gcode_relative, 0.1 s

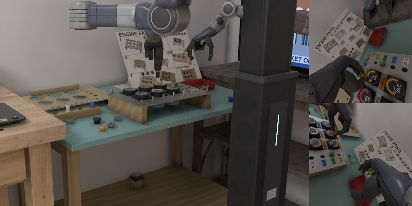R 452 -270 173, 0 0 -100, 79 62 0, 62, tips 15 8 124, 24 85 125, 6 85 125, -10 40 66, -21 39 60. L 449 -32 157, 0 0 -100, -77 64 0, 7, tips 16 -38 123, 23 -61 124, 6 -60 124, -10 -43 56, -22 -42 51. Base. Camera -924 1022 500, 77 -58 -27, -60 -80 1

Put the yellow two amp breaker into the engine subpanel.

T1 G91 G1 X0.0 Y-0.4 Z-0.1
T2 G91 G1 X3.9 Y-21.3 Z-3.5 A0.0 B0.0 C0.0 S0.0
